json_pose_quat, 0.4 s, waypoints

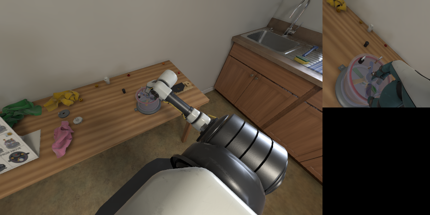R 463 -371 126, 4 2 -100, 100 -8 4, 33, tips 14 23 124, 24 70 126, 7 71 125, -10 43 56, -22 42 51. Base. Head -43 53. Camera 45 -56 690, 44 -41 -80, -68 -73 0
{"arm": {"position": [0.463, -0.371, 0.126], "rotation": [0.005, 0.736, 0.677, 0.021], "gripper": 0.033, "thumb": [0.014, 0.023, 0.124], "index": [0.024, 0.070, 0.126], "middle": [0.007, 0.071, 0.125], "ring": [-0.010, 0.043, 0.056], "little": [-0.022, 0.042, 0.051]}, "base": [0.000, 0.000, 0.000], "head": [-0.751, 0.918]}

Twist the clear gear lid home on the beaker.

{"arm": {"position": [0.463, -0.358, 0.123], "rotation": [0.008, 0.821, 0.571, 0.021], "gripper": 0.018, "thumb": [0.019, 0.047, 0.117], "index": [0.022, 0.055, 0.122], "middle": [0.006, 0.059, 0.121], "little": [-0.021, 0.042, 0.051]}, "head": [-0.749, 0.919]}
